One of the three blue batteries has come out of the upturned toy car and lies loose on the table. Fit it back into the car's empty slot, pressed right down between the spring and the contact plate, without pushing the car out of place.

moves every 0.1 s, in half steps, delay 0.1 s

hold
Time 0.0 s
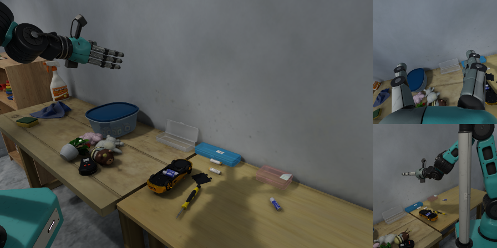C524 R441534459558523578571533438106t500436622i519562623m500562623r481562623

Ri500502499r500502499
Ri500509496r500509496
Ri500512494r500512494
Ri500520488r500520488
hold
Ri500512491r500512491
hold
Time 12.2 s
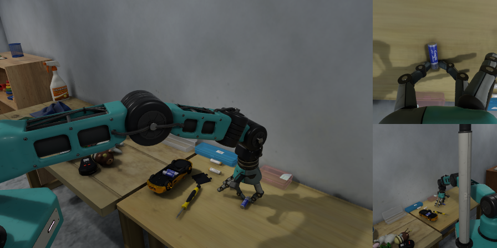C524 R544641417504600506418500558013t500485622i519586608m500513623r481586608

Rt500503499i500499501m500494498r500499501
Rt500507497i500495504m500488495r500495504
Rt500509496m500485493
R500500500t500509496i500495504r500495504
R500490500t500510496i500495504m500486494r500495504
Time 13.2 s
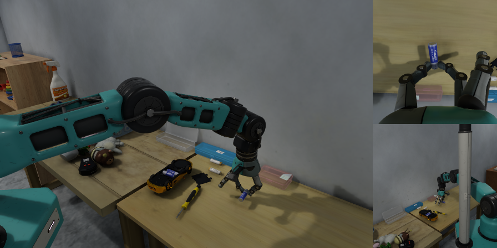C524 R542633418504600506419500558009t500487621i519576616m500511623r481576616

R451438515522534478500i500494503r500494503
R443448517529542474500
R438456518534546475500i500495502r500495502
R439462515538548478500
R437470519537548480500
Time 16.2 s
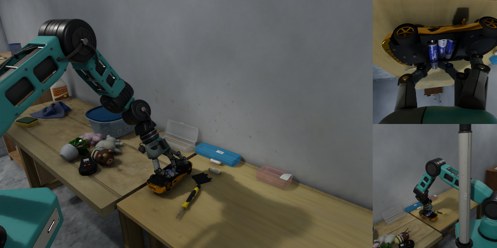C524 R484630439543588478558491581009t500487621i519565621m500511623r481565621

Rt500502499m500496499
Rt500499500m500501500
hold
Rt500499500
Rt500498500m500500499
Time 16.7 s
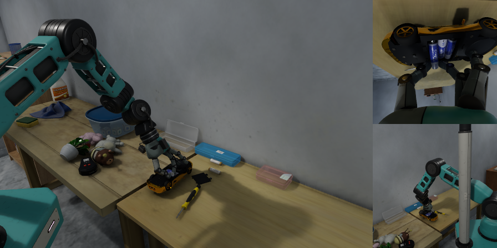C524 R484630439543588479558491581012t500486621i519565621m500513623r481565621

Rt500496500i500501499m500502499r500501499
Rt500496500m500503499
Rt500496500
Rt500496500i500501500m500501500r500501500
R500500500503502501500t500496501
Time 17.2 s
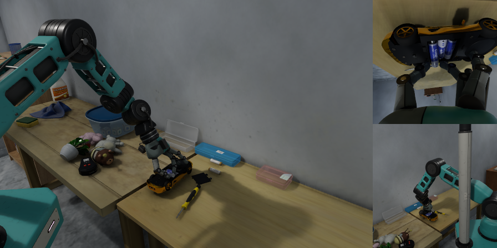C524 R484630439543588479558491581017t500483621i519566621m500515622r481566621

R502492499507510500500
R502482499513520502500t500498501i500519488m500501501r500519488
R502482499521534504500t500503501m500497501
R503488498526548505500t500504500
R505490497532562507500t500505500m500496500
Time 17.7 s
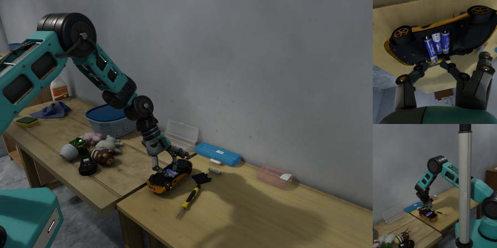C524 R484627439537591482573483566019t500481622i519582612m500515623r481582612

R505490497534570510500t500505500m500495500
R507492496533576513500t500505500m500495500
R505494497531578514500t500505500m500495500
R504494495528578516500t500505500m500495500
R504494495524578516500t500505500m500495500
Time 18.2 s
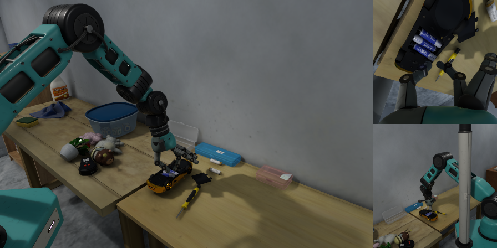C524 R485625438518598491598482498006t500488622i519586609m500508623r481586609

R505496497517574518500t500505500m500495500
R505498497515564517500t500505500
R503498498510548513500m500499500
R502498499505532509500t500506497i500499501m500490495r500499501
R502500499503518505500t500508496i500495504m500487493r500495504
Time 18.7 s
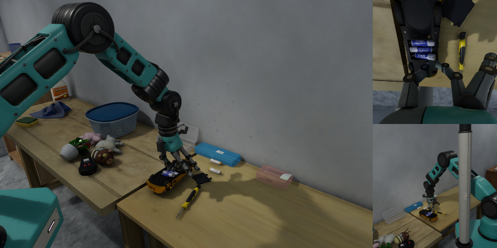C524 R486624437501600499582498443000t500493622i519586609m500505624r481586609

R500500500501506502500t500504498m500493497
Rt500503499i500495504r500495504
Ri500495504r500495504
R500502500i500495504r500495504
R500506500t500503498
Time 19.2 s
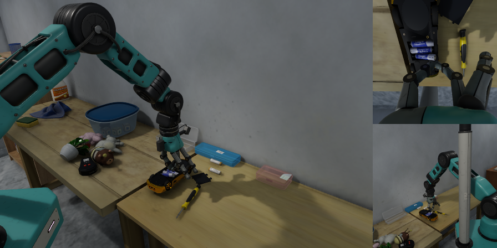C524 R486624437500600500579500439000t500493622i519579614m500504623r481579614

R500512500500502500500i500499501r500499501
R500514500i500501499r500501499
R500514500t500503499m500494498
R498512501i500502498r500502498
R497510502t500502499m500495498r500499500
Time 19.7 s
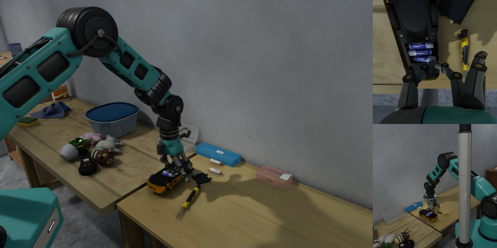C524 R486627437500600500579500438000t500493622i519576617m500504623r481578615

R495508503r500498501
R495510503t500505497i500506496m500491495r500499500
R495512503r500501499
R495514503r500502499
R496516500t500505498i500504497m500490496r500502499
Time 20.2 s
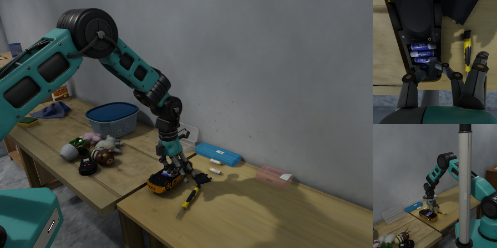C524 R485628438500600500579500438000t500493621i519579615m500504623r481577615

R496516500t500505499r500502499
R496516500
R496514500
Rt500505498m500487494
R497510499t500506498m500486494r500499501
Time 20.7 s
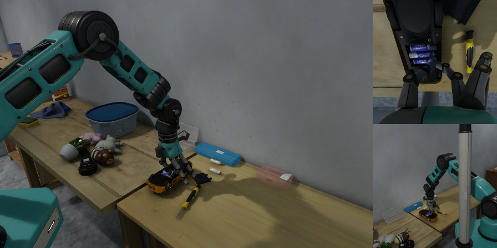C524 R485630438500600500579500438000t500495620i519582612m500505624r481580614

Rm500484493r500498502
Rt500507497i500499501m500483492r500497502
Rt500508497m500482491r500498501
R497502499t500509496i500498501m500481490r500500499
R499496498m500479489r500498501
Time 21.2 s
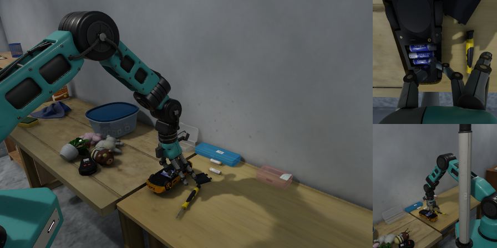C524 R485630438500600500579500438000t500495621i519581613m500505624r481577616

R499490498t500511495i500499501m500479488r500497502
R498488501t500512494i500496503m500478487
R493496504t500513493i500495503m500477486r500497502
R491502508i500497502m500476485r500497502
R494508506t500514492i500498501m500475484r500497502
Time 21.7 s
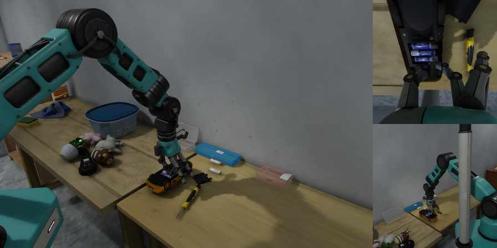C524 R484629439500600500579500438000t500495621i519576617m500504623r481574617

R497512502t500515491i500496502m500474483r500497502
R498516501t500516491m500473482r500497501
R498516501t500509495i500494503m500481489r500494503
R498520501t500502498i500494503m500492496r500494503
R498518501t500500499i500494503m500496498r500496502
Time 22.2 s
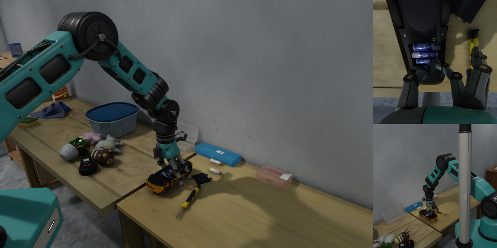C524 R483631439500600500579500438000t500495621i519571619m500503623r481569620

R498518501t500504498i500501500m500491496r500503498
Rt500512494i500504498m500479488r500506497
Rt500519489i500503499m500470479r500504498
Ri500499501r500499500
R498514501t500518490i500496502m500470480r500496502
R498508501t500519490i500497501
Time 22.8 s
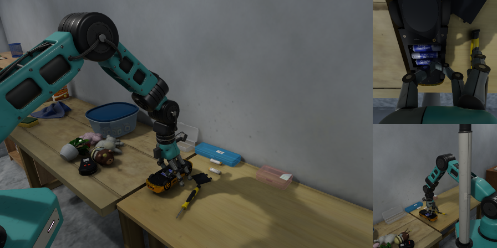C524 R483631439500600500579500438000t500495619i519571620m500503621r481570620

R498500501r500497501
R500492500i500498501r500498501
R499482498i500498501m500469479
R498468497503500498500m500468478
R494458494508500493500t500517490m500469478
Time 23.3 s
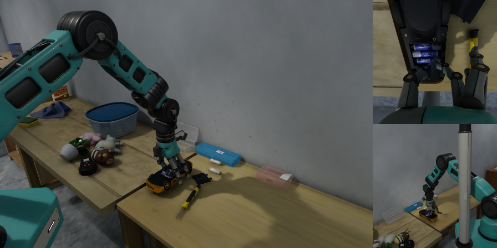C524 R483629439500600500579500438000t500496620i519567621m500504623r481566621

R487450486516500484500t500502501i500505498m500485493r500505498
R481446479527500475500t500467508i500513493m500526506r500514492
R474440471536500467500t500445503i500515491m500556501r500515490
R469434467541500462500t500445499m500558499r500514490
R469432467541500460500i500507494r500510493
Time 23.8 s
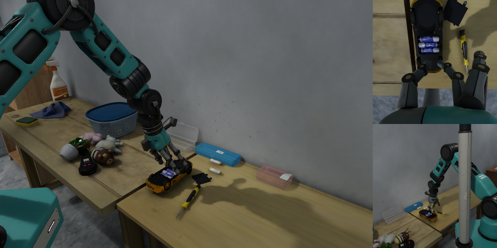C524 R479616435518596519578498438031t500476627i519576617m500522629r481576616

R470438469539500463500t500479494i500506494r500505496
R476452475531500470500i500505495r500503497
R485466483523500480500t500495498
R493482492512500488500i500501499
R499494498r500501500
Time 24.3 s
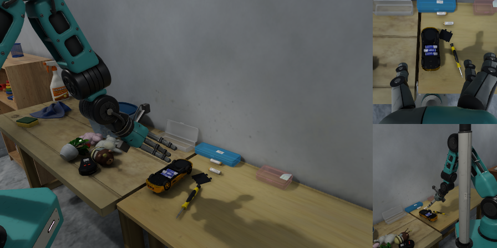C524 R473601429545576547577494437106t500438622i519585609m500562624r481585609

Rr500500501
Ri500500501r500500501
R500500500
Ri500501500
Rr500501499
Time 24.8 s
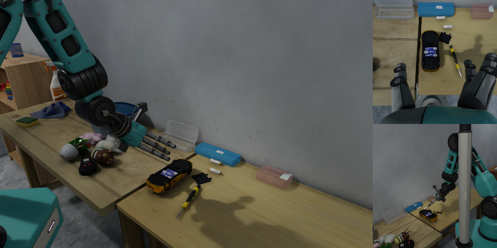C524 R472600428546575548577493436106t500436622i519586609m500562623r481586609

hold
hold
hold
hold
hold
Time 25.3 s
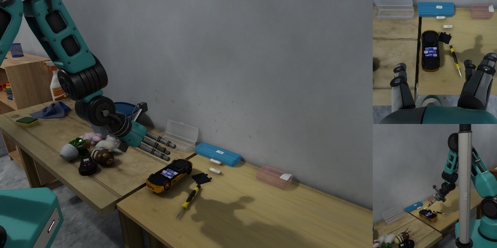C524 R472600428546575548577493436106t500436622i519586609m500562623r481585610

hold
hold
hold
hold
hold
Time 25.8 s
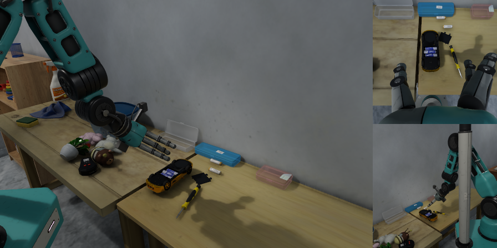C524 R472600428546575548577493436106t500436622i519586609m500562623r481585610

done
